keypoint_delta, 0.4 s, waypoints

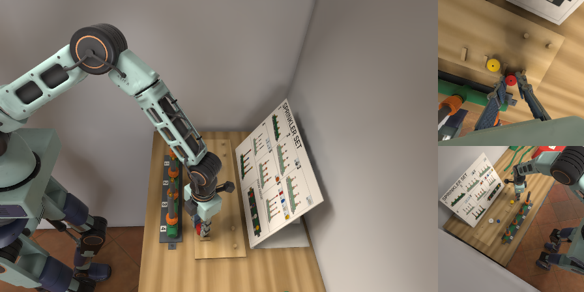R 9 867 482, 0 100 0, 65 0 -76, 26. Base. Camera 912, 6 72 69, 100 -8 0

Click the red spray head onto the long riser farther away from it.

R500491500517500480483500520 B500500500
